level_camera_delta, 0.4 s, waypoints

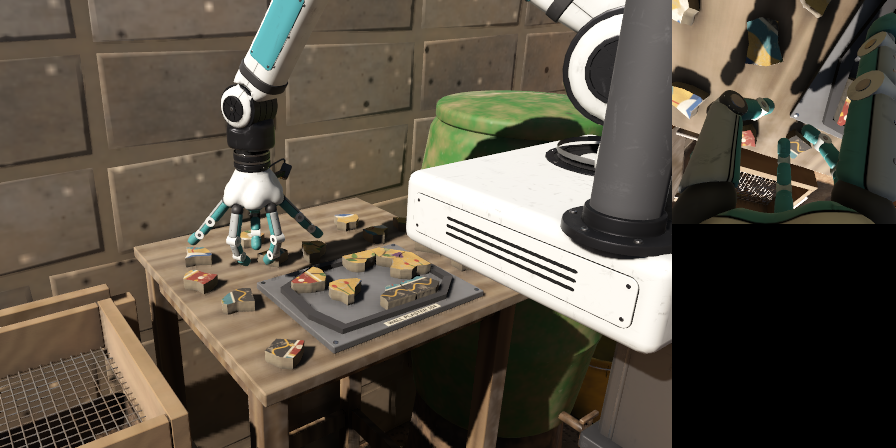R -134 425 932, 1 100 0, 13 0 -99, 48, tips 0 -32 147, 111 -36 131, 19 26 147, -19 26 147, -109 -35 133. Base. Camera 488, 0 37 93, 100 -1 0

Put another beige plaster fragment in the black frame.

R413513480500516500501t500501500i502499498m500500500r501499500l496499496 B500500500
